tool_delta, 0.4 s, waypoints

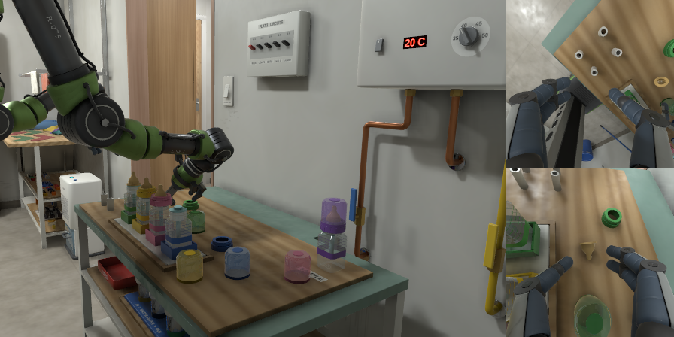R -202 309 1167, -23 71 67, 83 -22 51, 49, tips 0 -33 145, 12 32 147, -12 32 147. L -476 190 1311, 0 100 -1, 98 0 -20, 55, tips 0 37 145, 12 -36 146, -12 -36 147. Base. Camera 400, 0 18 98, 100 -2 0

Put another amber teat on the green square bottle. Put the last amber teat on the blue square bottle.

R498499503500500499501t500500500i500500500m500500500 L527467524500501499501t500500500i500500500 B500500500
